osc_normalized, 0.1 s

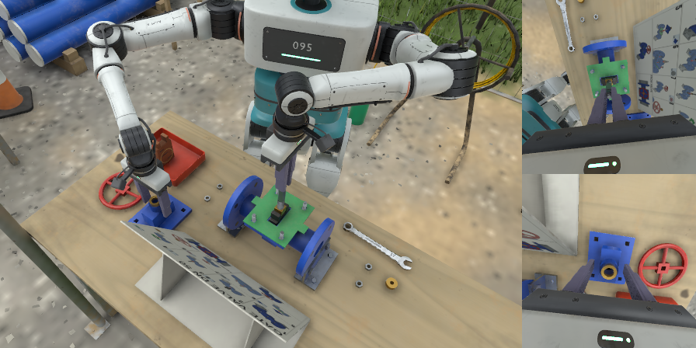R 470 -321 67, 0 0 -100, -37 -93 0, 70. L 458 27 272, 0 0 -100, 93 -37 0, 11. Base. Camera 991 87 962, -61 -13 -78, -24 97 3

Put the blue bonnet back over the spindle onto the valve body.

[0.003, -0.004, -0.039, 0.000, 0.000, 0.000, -0.09, -0.002, 0.001, -0.027, 0.000, 0.000, 0.000, 1.00, 0.000, 0.000, 0.000]
